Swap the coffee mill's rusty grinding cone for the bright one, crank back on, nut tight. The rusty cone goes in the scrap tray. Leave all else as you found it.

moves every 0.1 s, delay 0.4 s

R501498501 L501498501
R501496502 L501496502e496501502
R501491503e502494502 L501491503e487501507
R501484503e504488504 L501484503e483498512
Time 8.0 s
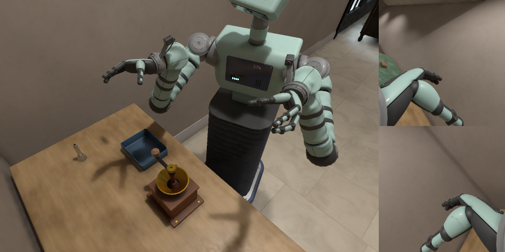C546 R455592384477499403403500523080t513490603i518589604m503590605e467660443 L540588346405504468469518594081t513510603i518411604m503411605e609656373

R501479503499500500500e505482506 L501479503499500500500e483492515
R502475503e504478506 L501475503e483487515
R502472502e504475503 L501472502e481482514
R501475501e504477504 L500475501e486482512
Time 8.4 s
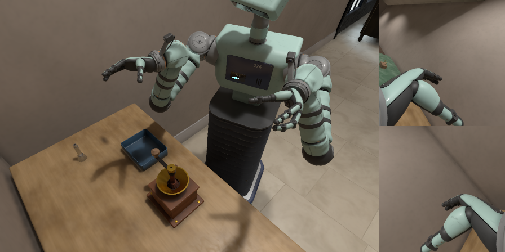C546 R455589384477499403403500523080t513490603i518589604m503590605e468659443 L540585346405504469470518594081t513510603i518411604m503411605e606656374

R500477500e503478505 L500478500e490482511
R500480500e503481506 L500480500e494484511
R501479501e503480505 L500478501e493482511
R501478502e503479504 L501477501e492481510
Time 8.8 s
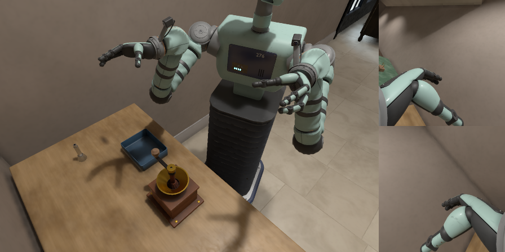C546 R455578385477498403403500523080t513490603i518589604m503590605e469648444 L541574347405503469470519593081t513510603i518411604m503411605e598649380

R500479501e503481505 L501480501e494483510
R500480501e503481505 L501481501e495484510
R501479501e502480504 L501479500e493481510
R501480500e502480504 L500480500e492481510
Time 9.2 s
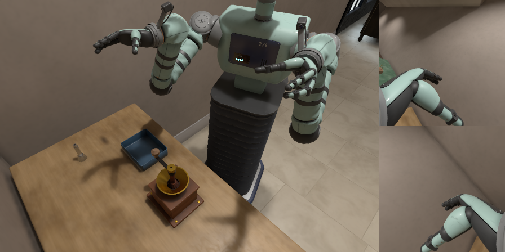C546 R455569385477498403403500523080t513490603i518589604m503590605e471639446 L540565347405503469470519593081t513510603i518411604m503411605e594641385

R500479500e502480503 L500479501e491481510
R500480501e503480503 L501479501e491481510
R501480501e503481503 L500480501e490481511
R501481501501500500500e502481503 L500482501e489482513
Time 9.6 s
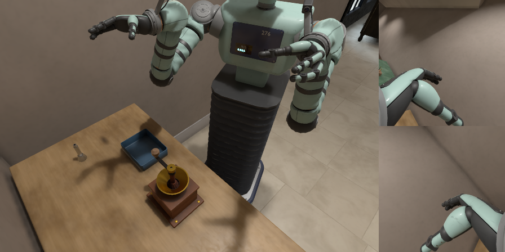C546 R455560385477498403403500523080t513490603i518589604m503590605e472629448 L540556346405503469470519593081t513510603i518411604m503411605e590633389

R501486501e502485505 L501486501501500500500e490486514
R501492501e502493504 L501492500e489492513
Le490498509
R500499500
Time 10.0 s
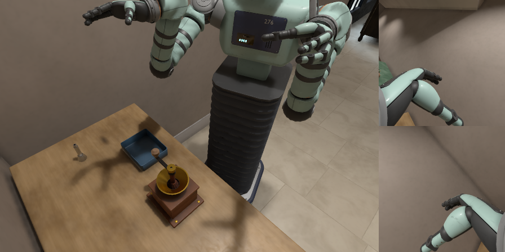C546 R455551385477499403403500523080t513490603i518589604m503590605e473620449 L540548346405503469470519593081t513510603i518411604m503411605e586624394

hold
hold
hold
B503499497
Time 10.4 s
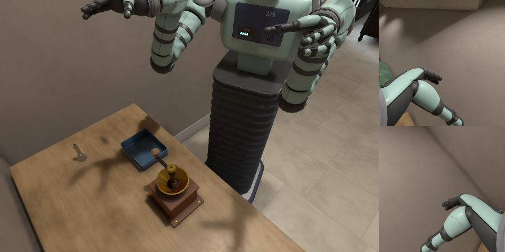C546 R455549385477499403403500523080t513490603i518589604m503590605e474616451 L540546346405504469470518594081t513510603i518411604m503411605e582620399

B512496488
B525492474
B538488462
B546486454
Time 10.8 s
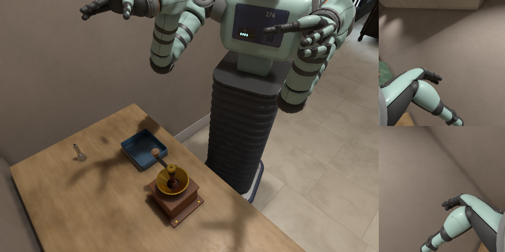C546 R455549384477500403403500523080t513490603i518589604m503590605e473616450 L540545346405504469470518594081t513510603i518411604m503411605e581620399

R490504493 B549484450
B548484452
B542487458
B531490468
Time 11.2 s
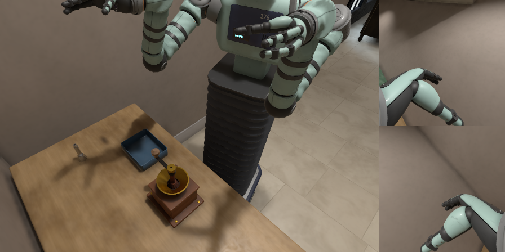C546 R439548387469499405405500531080t513490603i518589604m503590605e464616450 L521545341403503477478518596081t513510603i518411604m503411605e568620391

B517494481
hold
hold
hold
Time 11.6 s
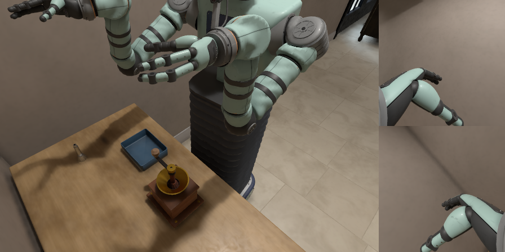C546 R408550389456500410410500544080t513490603i518589604m503590605e445616451 L482546332401504491492517598081t513510603i518411604m503411605e539620377

hold
hold
hold
hold
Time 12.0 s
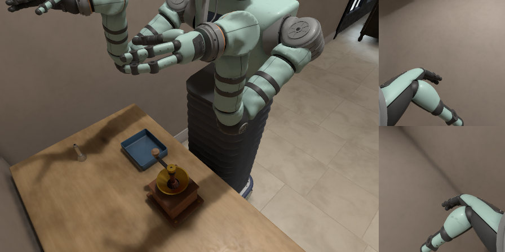C546 R407548393454499411411500546080t513490603i518589604m503590605e440616452 L480545335400503493494518598081t513510603i518411604m503411605e532620375

hold
L505497504
hold
hold
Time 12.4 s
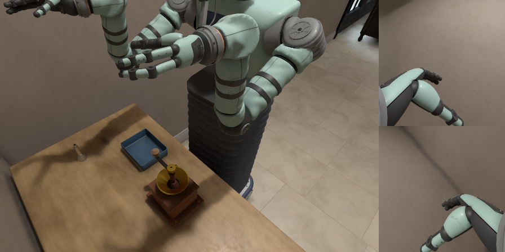C546 R406550391454500411411500546080t513490603i518589604m503590605e441616452 L479546333400504493494518598081t513510603i518411604m503411605e532620375

L500499499
Li501500500m501500500
Li502500500m502500500
hold
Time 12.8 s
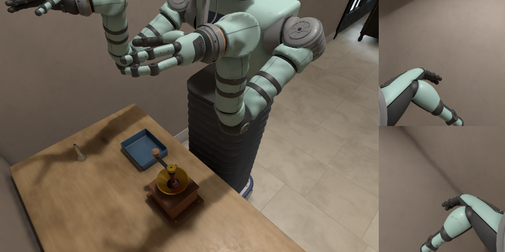C546 R407549392454499411411500546080t513490603i518589604m503590605e441616452 L480545334400504493494518598081t513510603i518411604m503411605e532620375

hold
hold
hold
hold
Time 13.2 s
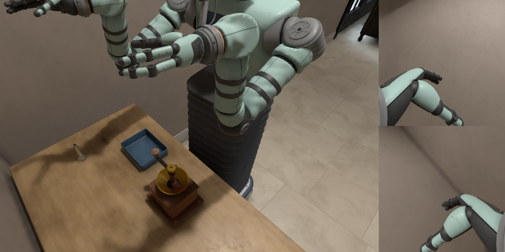C546 R406549392454500411411500546080t513490603i518589604m503590605e441616452 L479545334400504493494518598081t513510603i519411604m505411605e532620375

hold
hold
Ri501500500m501500500
Ri502500500m502500500
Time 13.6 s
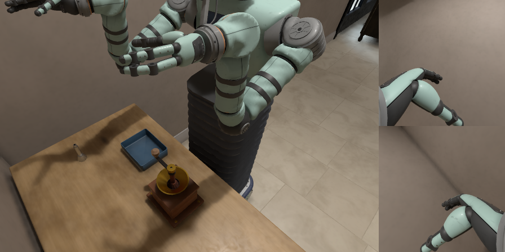C546 R406549392454499411411500546080t513490603i518589604m503590605e441616452 L479545334400504493494518598081t513510603i520411604m505411605e532620375

hold
hold
hold
hold
hold
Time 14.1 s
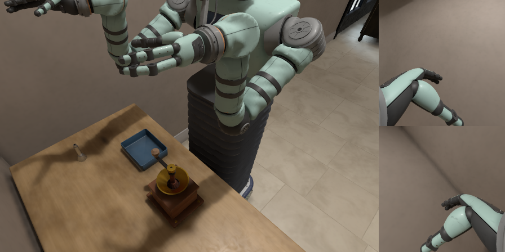C546 R406549392454499411411500546080t513490603i519589604m505590605e441616452 L479545334400504493494518598081t513510603i520411604m505411605e532620375

L502502501497502499500t500496501i500508501m500505500e509504494
L503507502494505498500t500490501i500513501m500511500e520510487
L504513503490509497500t500489501i500514501m500512500e537515477
L505520504486513495500t500487500i500511500m500512500e553517470
L506526505482517493500t500490500i500504500m500506500e559516473
L507529506479519492500t500495500i500504500m500505500
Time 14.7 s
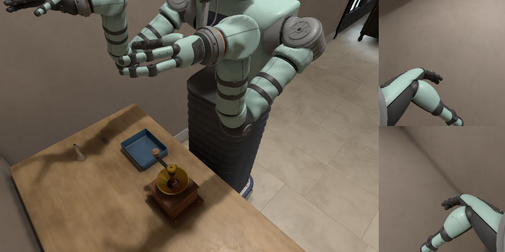C546 R406549392454499411411500546080t513490603i520589604m505590605e441616452 L479546334400505495496521598081t513509604i520415605m505413605e534621374

L506530507478520492500t500498500i500501500m500501500
L505531507478521492500t501484499i500508500m500508499
R500499502 L505530507478521492500t500498500i500501500m500502500e543495486
L504530507478520492500t501484498i500508499m500509499e531493489
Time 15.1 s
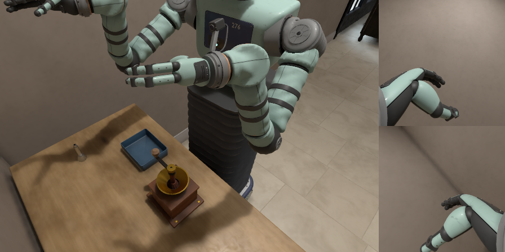C546 R406549392454499411411500546080t513490603i520589604m505590605e441616452 L481557336402515513518542589055t513495605i520428606m505425605e553628364

L504529507478520493500t499506500i500497500m500499501e520492492
L504530508478520492500m500499500e511493494
L504529509478520492500e503492495
L503529509478520492500m500498500e498492494
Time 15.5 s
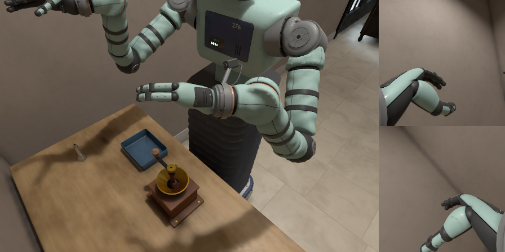C546 R407549392454499411411500546080t513490603i520589604m505590605e441616452 L483572340412534533548563561043t513487604i520432606m505430605e575629357

L503529509478520492500
L504530509478520492500
L503529510478520492500
L503530510478519491500
